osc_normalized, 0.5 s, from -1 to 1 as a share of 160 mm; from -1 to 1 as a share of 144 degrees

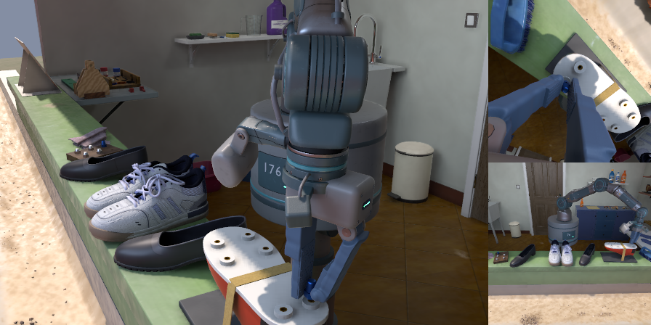R 633 351 148, -1 -5 -100, 2 -100 5, 13. Base. Camera 1060 598 470, -74 -59 -33, -62 79 -1

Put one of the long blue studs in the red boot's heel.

[-0.007, 0.005, -0.019, -0.001, 0.000, -0.042, 0.77, 0.000, 0.000, 0.000]
